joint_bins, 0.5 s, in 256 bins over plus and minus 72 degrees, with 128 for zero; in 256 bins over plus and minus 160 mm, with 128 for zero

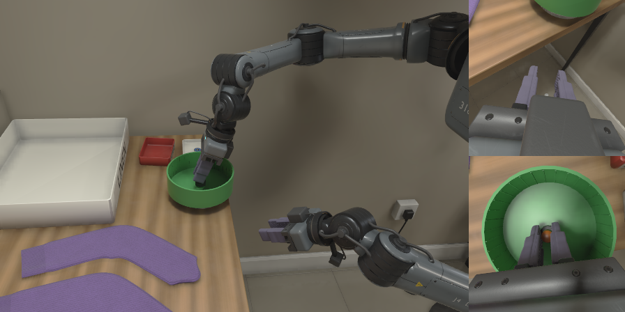R joints 76 35 -78 79 -77 -27 -46, 632 -231 64, 34 -4 -94, -11 -99 0, 17. L joints 4 6 -26 108 -34 -48 20, 489 -53 26, 56 -61 -56, -73 -68 0, 30. Torso joints 309. Base. Camera 716 547 649, -18 -81 -56, -98 18 5

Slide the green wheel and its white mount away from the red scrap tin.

128 128 128 128 128 128 128 154 128 128 128 128 128 128 128 80 128 128 128 128
